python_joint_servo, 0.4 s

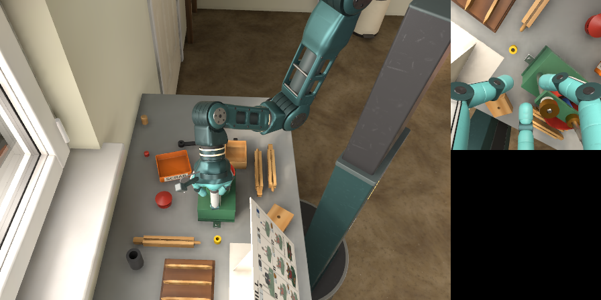R joints -70 9 112 36 -99 127, 146 359 207, 0 0 -100, 71 -70 0, 36, tips 0 -26 152, 23 13 153, -23 13 152. Torso joints 793. Base. Camera -189 758 1042, 38 -50 -78, -78 -63 3
arm.servo_j([-1.213, 0.155, 1.947, 0.633, -1.733, 2.217])
arm.gripper.move(0.036)
arm.move_thumb(0.000, -0.026, 0.152)
arm.move_index(0.023, 0.013, 0.153)
arm.move_middle(-0.023, 0.013, 0.152)
torso.move(0.793)
base.move(0.000, 0.000, 0.000)

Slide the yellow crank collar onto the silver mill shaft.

arm.servo_j([-1.260, 0.192, 1.790, 0.710, -1.784, 1.955])
arm.move_thumb(0.000, -0.027, 0.152)
arm.move_index(0.023, 0.014, 0.153)
arm.move_middle(-0.022, 0.013, 0.152)
base.move(0.000, 0.000, -0.001)
